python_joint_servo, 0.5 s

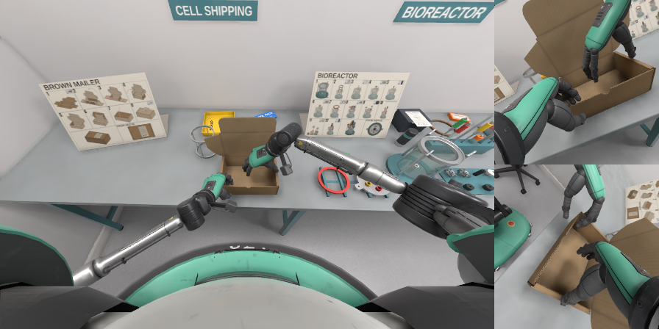R joints 43 34 -64 93 -116 65 137, 425 -59 87, 9 -21 -97, 2 98 -21, 96, tips 15 -10 123, 21 104 124, 4 106 125, -12 106 122, -28 102 103. L joints -4 41 -47 119 -19 -44 78, 360 67 72, 23 -32 -92, -97 1 -24, 28, tips 15 -25 124, 21 -68 126, 4 -68 125, -14 -69 122, -32 -69 109. Torso joints 373. Base. Head 0 54. Camera 81 0 640, 57 0 -82, 0 -100 0
right.servo_j([0.748, 0.587, -1.116, 1.626, -2.030, 1.132, 2.392])
right.gripper.move(0.096)
right.move_thumb(0.015, -0.010, 0.123)
right.move_index(0.021, 0.104, 0.124)
right.move_middle(0.004, 0.106, 0.125)
right.move_ring(-0.012, 0.106, 0.122)
right.move_little(-0.028, 0.102, 0.103)
left.servo_j([-0.074, 0.717, -0.813, 2.083, -0.339, -0.764, 1.355])
left.gripper.move(0.028)
left.move_thumb(0.015, -0.025, 0.124)
left.move_index(0.021, -0.068, 0.126)
left.move_middle(0.004, -0.068, 0.125)
left.move_ring(-0.014, -0.069, 0.122)
left.move_little(-0.032, -0.069, 0.109)
torso.move(0.373)
base.move(0.000, 0.000, 0.000)
head.move(0.000, 0.948)

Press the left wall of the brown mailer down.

right.servo_j([0.594, 0.825, -0.984, 1.828, -1.888, 0.855, 2.199])
right.gripper.move(0.048)
right.move_thumb(0.015, 0.019, 0.124)
right.move_index(0.021, 0.077, 0.125)
right.move_middle(0.004, 0.081, 0.125)
right.move_ring(-0.012, 0.084, 0.122)
right.move_little(-0.028, 0.082, 0.109)
left.servo_j([-0.030, 0.711, -0.828, 2.031, -0.270, -0.723, 1.333])
left.move_index(0.021, -0.069, 0.125)
left.move_ring(-0.016, -0.059, 0.119)
left.move_little(-0.023, -0.076, 0.109)
